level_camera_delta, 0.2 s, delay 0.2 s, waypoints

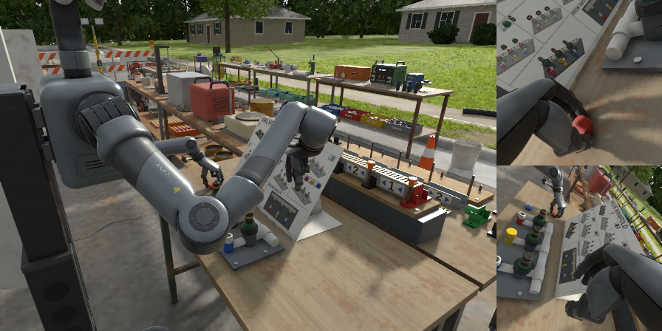R 134 388 798, -1 100 0, -12 0 99, 37, tips 16 20 123, 26 74 124, 6 74 125, -13 40 66. L -170 646 1295, 1 100 -1, -100 1 10, 29, tips 17 -22 124, 25 -67 125, 6 -68 125, -13 -40 67. Base. Camera 665, 0 39 92, 100 0 0

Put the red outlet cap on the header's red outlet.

R500500500500500500501t499500500i500500501m500500500r500500500 L500500500501499501483t501489498i500503499m500506498r500500497 B500500500
